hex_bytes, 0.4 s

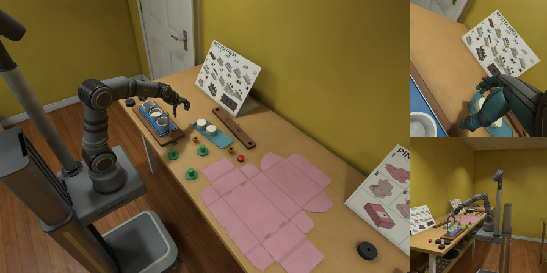R -127 791 974, -1 100 0, 68 0 73, 64, tips 12 1 104, 20 78 106, 6 78 106. Base. Camera 1780, 0 71 71, 100 0 0

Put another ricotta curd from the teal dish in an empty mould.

44CA3D8FE7FC7EAA85322800800800800800800800800800800800800
